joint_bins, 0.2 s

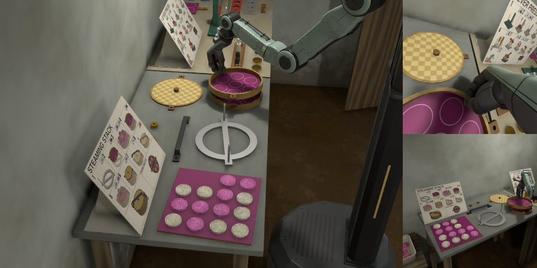R joints 31 32 74 -1 -87 3, 631 -307 86, -27 18 -95, 79 -52 -32, 1, tips 21 52 147, 27 73 149, 6 72 149, -16 66 143. Torso joints 698. Base. Camera 175 1644 1214, 22 -77 -60, -96 -27 0

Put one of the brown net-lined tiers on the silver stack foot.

119 122 153 127 108 134 0 128 128 128 128 128 128 128 128 128 128 128 128 128 128 128 128
